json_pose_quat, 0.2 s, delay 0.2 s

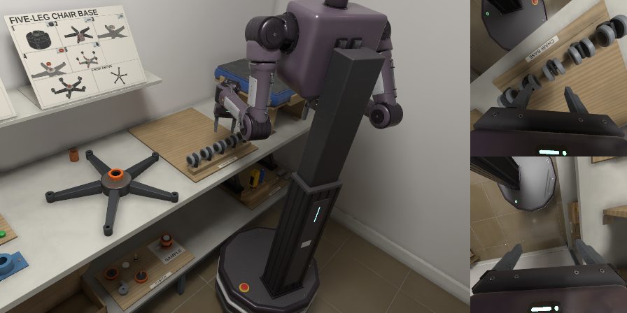R 239 -245 176, 0 0 -100, 96 26 0, 110. L 347 176 137, 0 3 -100, 30 95 3, 65. Base. Camera -845 812 961, 70 -42 -58, -43 -89 13
{"right": {"position": [0.239, -0.245, 0.176], "rotation": [0.000, -0.607, -0.795, 0.000], "gripper": 0.110}, "left": {"position": [0.347, 0.176, 0.137], "rotation": [0.000, -0.153, -0.988, -0.016], "gripper": 0.065}, "base": [0.000, 0.000, 0.000]}

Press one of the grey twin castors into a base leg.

{"right": {"position": [0.240, -0.245, 0.176]}, "left": {"position": [0.371, 0.075, 0.119], "rotation": [-0.001, 0.117, -0.993, 0.000]}}
